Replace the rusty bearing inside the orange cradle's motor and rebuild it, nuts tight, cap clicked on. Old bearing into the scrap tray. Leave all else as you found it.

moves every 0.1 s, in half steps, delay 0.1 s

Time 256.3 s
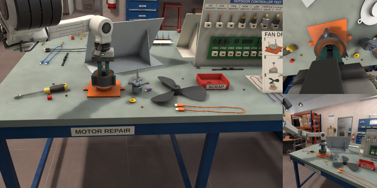C531 R462632508500600499600500510022e396570458

R500504500
hold
hold
hold
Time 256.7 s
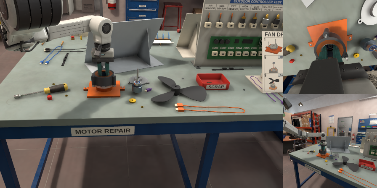C531 R462632508500600499600500510022e396570458

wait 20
R500502500503500500490
R500502500503500500490
R500502500503500500490
hold
hold
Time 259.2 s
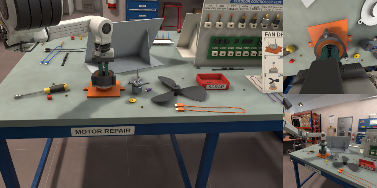C531 R462632508500600500600500510012e396570458

hold
R500496497
R500488497
R500476500
R500464500
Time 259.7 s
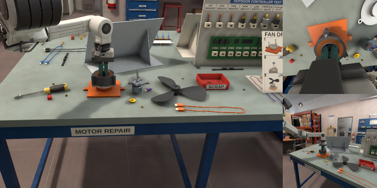C531 R462631508500600500600500510012e395569458

R503456500500500500514
R517446498e502472517
R535440497e515468527
R560442493e535470536
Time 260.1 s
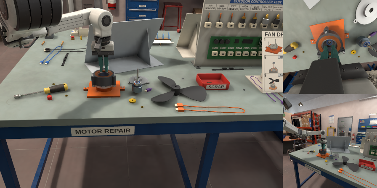C531 R463622508500600500600500510012e395566460

R581450489
R595458486
R598468487
R595480489
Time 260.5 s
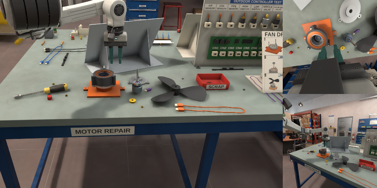C531 R481611506500600500600500510026e409560470

R587492489e570492527
R569506492e556496518
R550518494e539504509
R527520496
